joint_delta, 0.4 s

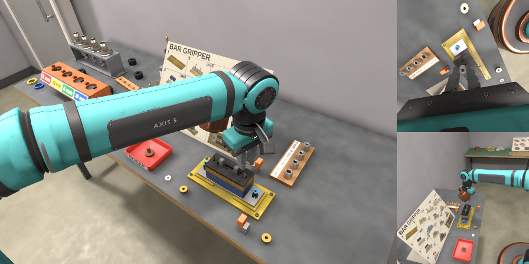R joints 39 -1 99 0 81 -91, 521 -369 150, 0 0 -100, -79 61 0, 17. Camera 90 -457 666, 66 32 -68, 37 -93 -9

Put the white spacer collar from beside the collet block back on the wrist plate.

R501501522500477499483
